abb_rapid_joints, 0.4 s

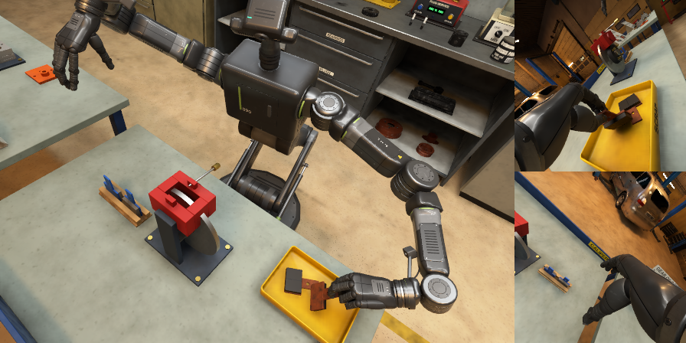R joints 148 59 -89 98 -84 98 -140, 475 -299 394, 0 0 -100, 100 0 0, 96, tips 15 -12 123, 21 106 124, 4 106 125, -13 107 122, -28 104 102. L joints 78 74 -68 58 153 -83 -93, 515 463 92, 20 -46 -86, -33 80 -50, 0, tips 15 -41 124, 24 -54 126, 6 -54 125, -10 -42 56, -22 -42 51. Torso joints 148. Base. Camera 882 351 828, -62 -25 -74, -48 87 10
T_ROB_R: MoveAbsJ [148.2,58.6,-88.8,98.2,-84.1,98.0,-139.8], vmax, fine, tool0;
T_ROB_R: g_MoveTo 96.0;
T_ROB_R: Set_thumb [14.9,-12.0,123.1];
T_ROB_R: Set_index [21.1,105.6,124.2];
T_ROB_R: Set_middle [3.9,106.3,125.3];
T_ROB_R: Set_ring [-12.6,106.7,121.6];
T_ROB_R: Set_little [-28.2,104.3,102.2];
T_ROB_L: MoveAbsJ [78.1,74.1,-68.2,57.8,153.1,-83.1,-92.8], vmax, fine, tool0;
T_ROB_L: g_MoveTo 0.0;
T_ROB_L: Set_thumb [14.7,-40.8,124.2];
T_ROB_L: Set_index [23.6,-53.9,125.5];
T_ROB_L: Set_middle [6.4,-54.4,125.0];
T_ROB_L: Set_ring [-10.2,-42.5,56.2];
T_ROB_L: Set_little [-21.8,-41.6,51.0];
Set_torso [148.3];
Set_base [0.0,0.0,0.0];

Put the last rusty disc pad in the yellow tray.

T_ROB_R: MoveAbsJ [148.4,58.6,-88.7,98.2,-84.1,98.1,-139.8], vmax, fine, tool0;
T_ROB_L: MoveAbsJ [74.0,72.8,-67.0,53.2,155.3,-85.7,-97.3], vmax, fine, tool0;
T_ROB_L: g_MoveTo 3.4;
T_ROB_L: Set_thumb [14.9,-37.9,124.2];
T_ROB_L: Set_index [23.6,-57.1,125.8];
T_ROB_L: Set_middle [6.3,-57.5,125.1];
T_ROB_L: Set_ring [-10.4,-42.3,56.0];
T_ROB_L: Set_little [-21.2,-41.2,51.4];
Set_base [-0.1,0.0,0.0];
